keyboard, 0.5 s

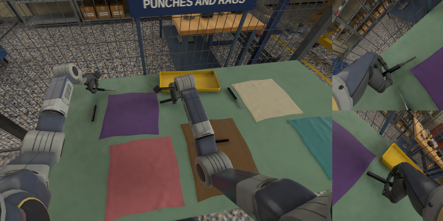R 37 577 519, 0 100 0, -15 0 99, 3, tips 18 33 106, 19 58 108, 7 44 64, -10 42 57, -22 41 52. L -383 576 589, 0 100 0, 6 0 -100, 2, tips 17 -33 107, 18 -57 108, 6 -44 64, -10 -42 57, -22 -41 52. Base. Head 0 52. Camera 1453, 0 79 61, 100 0 0

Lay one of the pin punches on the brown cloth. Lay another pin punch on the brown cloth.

R> d3 r18 s4 x2 L> x2
